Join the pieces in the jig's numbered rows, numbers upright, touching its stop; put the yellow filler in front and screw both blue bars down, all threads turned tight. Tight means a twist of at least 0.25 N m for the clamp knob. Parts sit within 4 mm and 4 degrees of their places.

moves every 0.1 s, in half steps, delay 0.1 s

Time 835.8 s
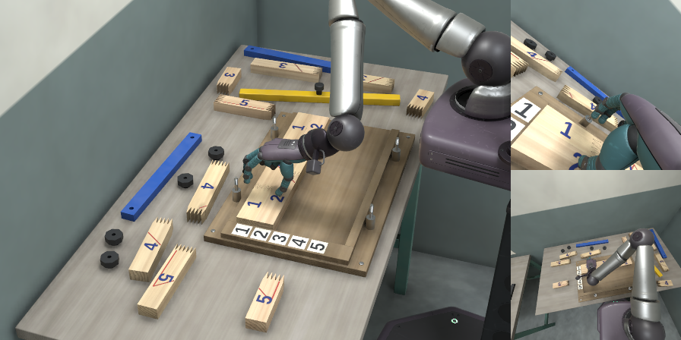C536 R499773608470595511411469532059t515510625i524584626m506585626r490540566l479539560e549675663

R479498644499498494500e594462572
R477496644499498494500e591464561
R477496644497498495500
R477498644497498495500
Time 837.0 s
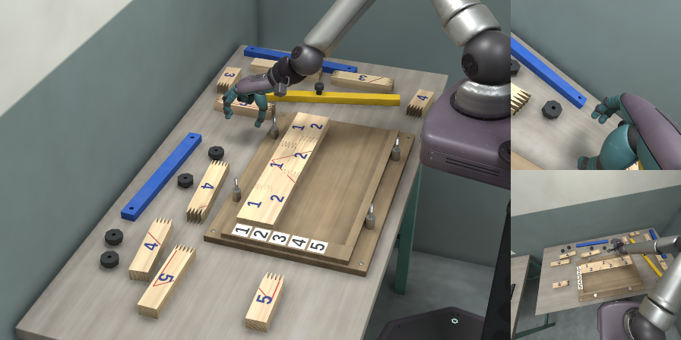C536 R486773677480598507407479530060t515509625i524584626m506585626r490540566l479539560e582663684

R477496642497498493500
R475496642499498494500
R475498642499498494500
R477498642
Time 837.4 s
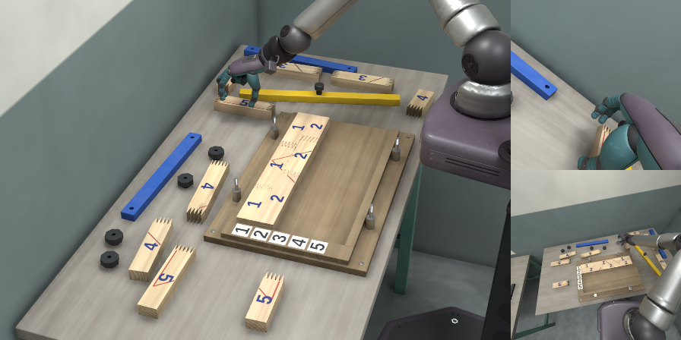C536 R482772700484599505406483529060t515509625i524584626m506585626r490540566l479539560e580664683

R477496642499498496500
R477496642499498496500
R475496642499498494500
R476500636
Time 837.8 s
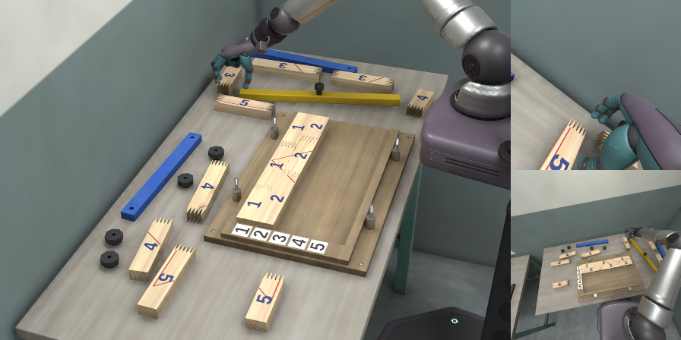C536 R478773724486599504405486528060t515509625i524584626m506585626r490540566l479539560e573671683

R481514616501500496500
R485530593501500496500
R492542560
R495544530
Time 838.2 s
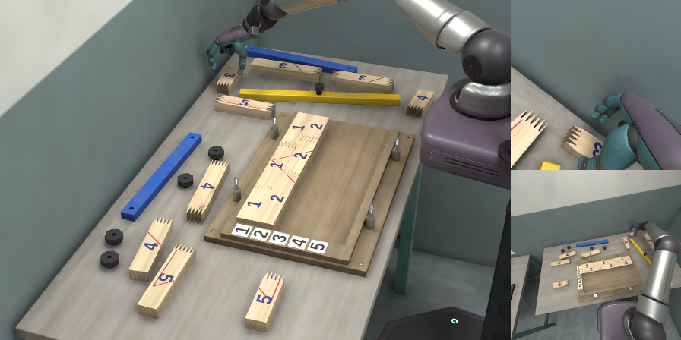C536 R475775744490599503404489528060t515509625i524584626m506585626r490540566l479539560e566688684

R500530510
R502516502
hold
hold
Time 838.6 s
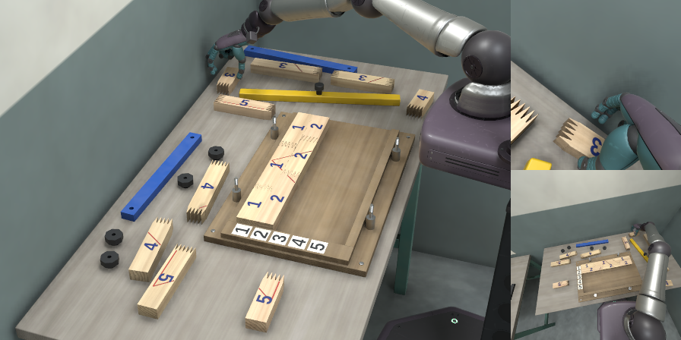C536 R474781748490599503404490527060t515509625i524584626m506585626r490540566l479539560e564698684

R500498498
hold
R502488498
R502474498
R504462490
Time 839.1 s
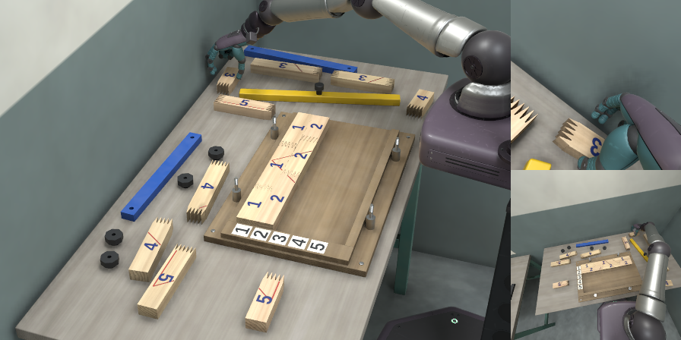C536 R474780748490599503404490528060t515509625i524584626m506585626r490540566l479539560e564698684

R504460478
R506468450498502498500e502422488
R509480418e502402478
R514490387499504496500e503390472
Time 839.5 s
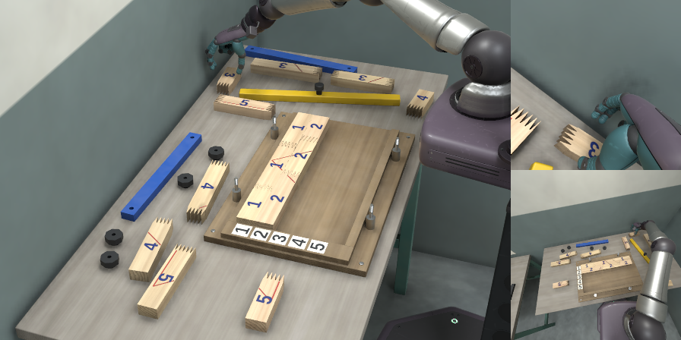C536 R474775744491600503405490528060t515509625i524584626m506585626r490540566l479539560e565690683

R518496365499504496500
R517498355499504494500
R518498349499504494500
R519500347497504493500
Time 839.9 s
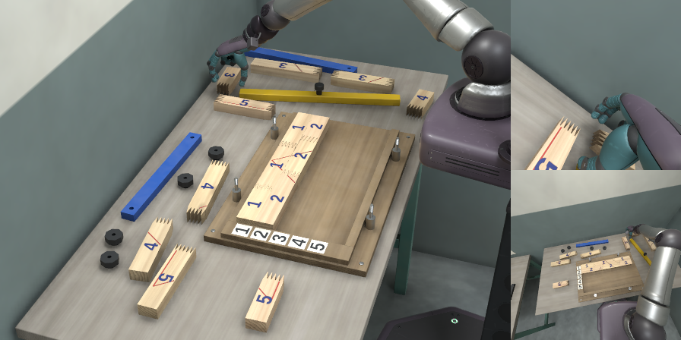C536 R476774723493600503405492530060t515509625i524584626m506585626r490540566l479539560e566672679

R518500349497506493500
R518500349
R518498349497506493500
R518498349
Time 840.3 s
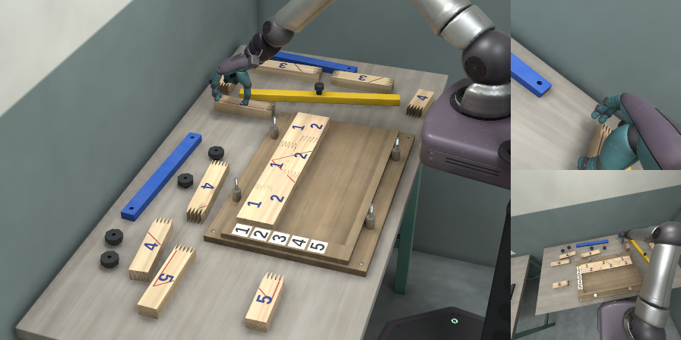C536 R479774699496600502406495533060t515509625i524584626m506585626r490540566l479539560e564660670

R518498351497506493500
R516506363
R515518381499504496500
R512530413
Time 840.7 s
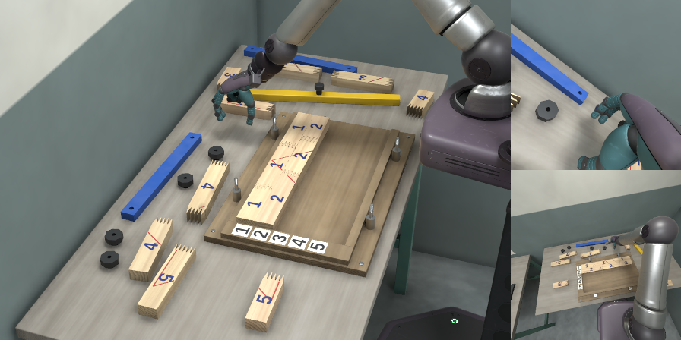C536 R482775673499600500407499536060t515509625i524584626m506585626r490540566l479539560e558651654

R509540447498502498500
R506536475
R504526490
hold
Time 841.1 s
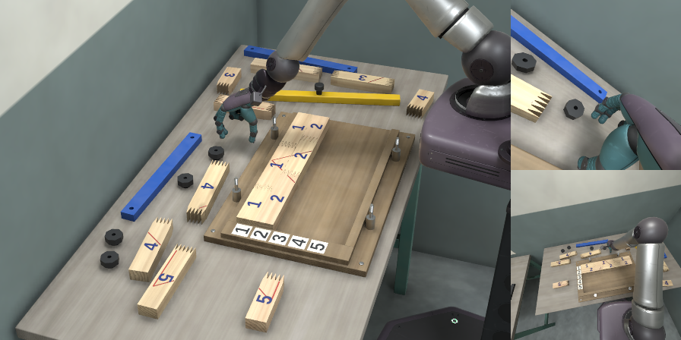C536 R483781666500600500407500537060t515509625i524584626m506585626r490540566l479539560e555653653

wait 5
R504498501
hold
hold
hold
R502484500
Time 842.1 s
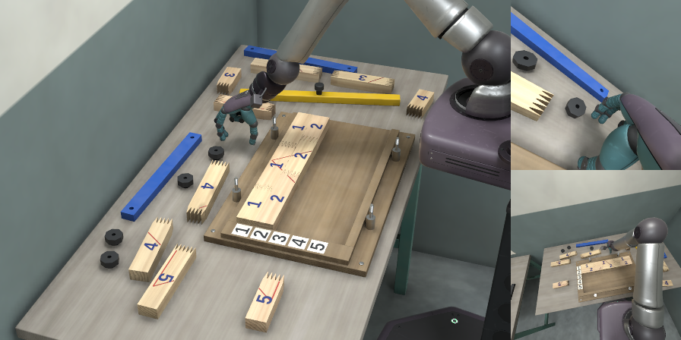C536 R483782666500600500407500537060t515509625i524584626m506585626r490540566l479539560e555654653

R502466502
R497434508
R489412516
R472410538502498502500
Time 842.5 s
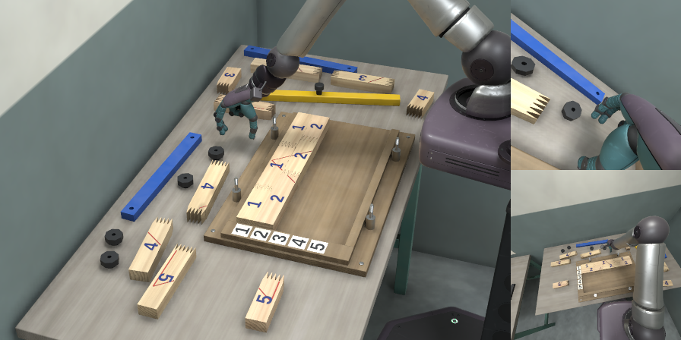C536 R483776667500600500407500537060t515509625i524584626m506585626r490540566l479539560e556651651

R454422559503498505500
R438450585503498507500
R425472599503498509500
R420490609503498509500
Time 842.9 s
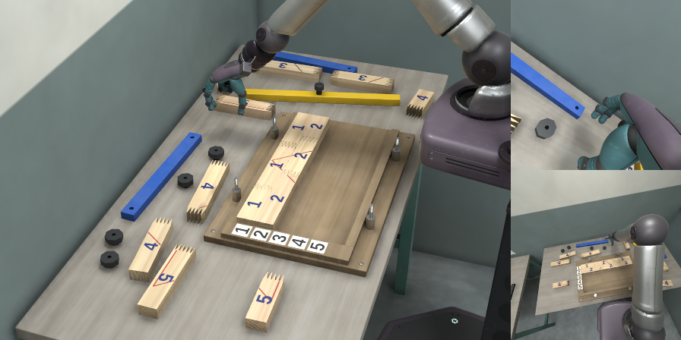C536 R475764676498600501407497536060t515509625i524584626m506585626r490540566l479539560e557646645

R417494612505496509500e464572537
R420496607505496509500
R425498597503498509500
R441498578503498509500
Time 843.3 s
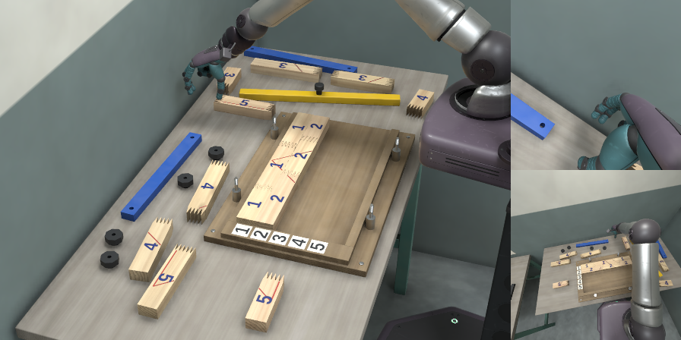C536 R461763694493600503406493534060t515509625i524584626m506585626r490540566l479539560e552656651

R458498558
R478498533
R487496518
Rm499508500
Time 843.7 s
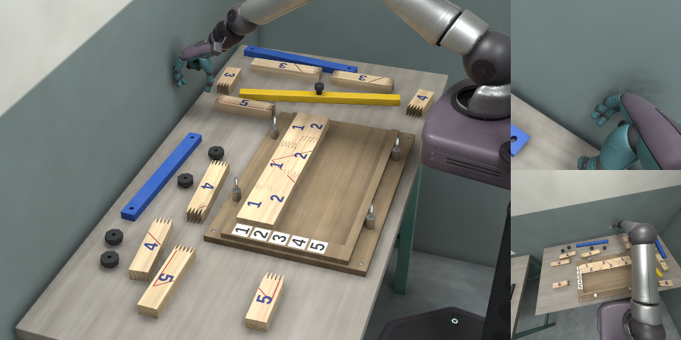C536 R455763701490599504406489532056t515509625i524584626m508576626r490540566l479539560e549665655

Rm498512500
Rm498515499
Rm498517499
R502498512m497519499
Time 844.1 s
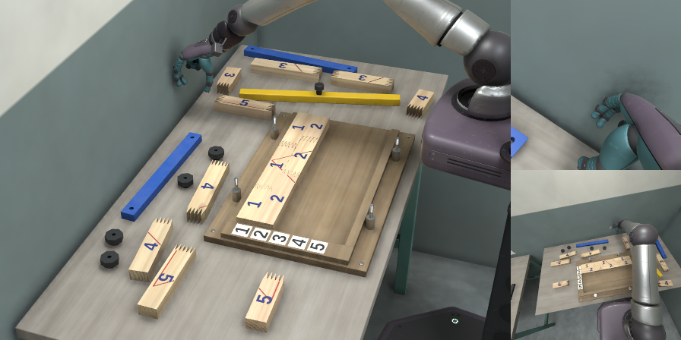C536 R455763702489599505406488532055t515509625i524584626m508574625r490540566l479539560e549666656

R516498515m497520498
R536498526m496521498
R560496544m495518498
R572502566496500497500m496513498
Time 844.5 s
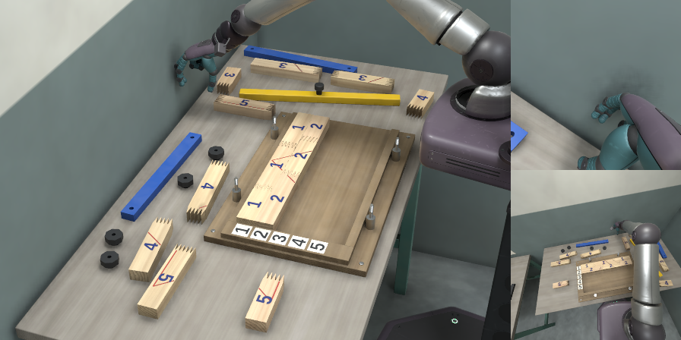C536 R457764704489599505406488532063t515509625i524584626m506589625r490540566l479539560e551664658

R573510589m499502500
R565516610498494498500m502491502
R555520624m503488502
R550524630500494500500
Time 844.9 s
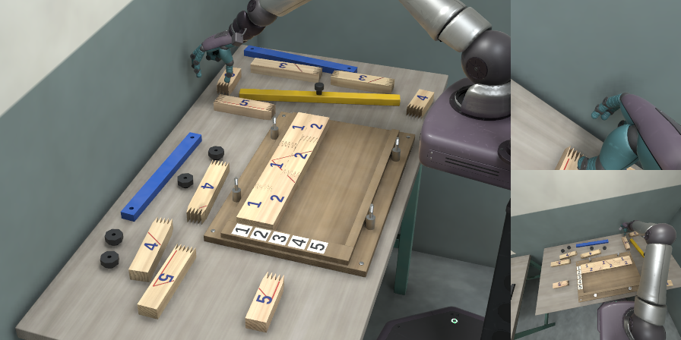C536 R468766719490599504406490531064t515509625i524584626m505591625r490540566l479539560e558665668

R548526631500494500500m501496500
R537536623
R521554607500496500500m500499500
R506564578
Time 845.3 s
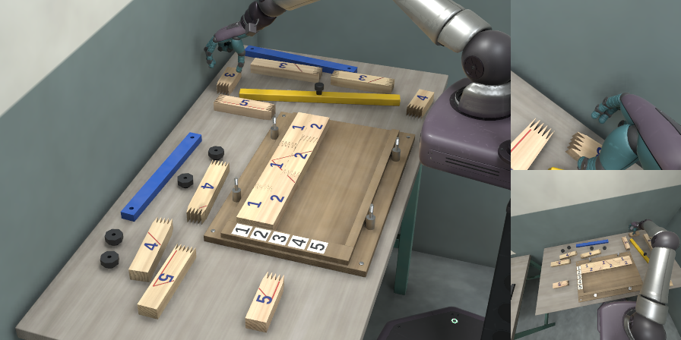C536 R475772742491600503405490528061t515509625i524584626m506585625r490540566l479539560e563682680

R497562546
R496542522
R497522508
hold
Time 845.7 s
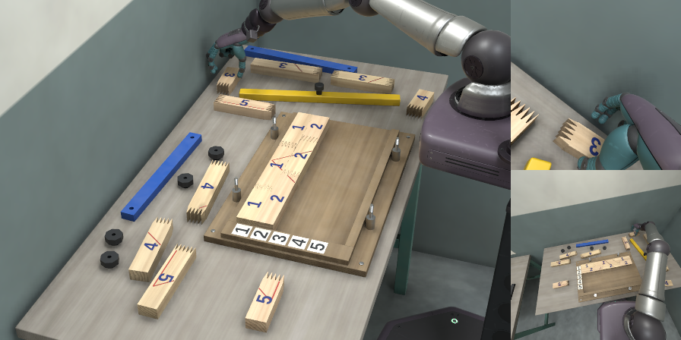C536 R474780748491600503404490528061t515509625i524584626m506584625r490540566l479539560e562696682

hold
hold
hold
R503498496
R503500496t500504500i500496500m500495500
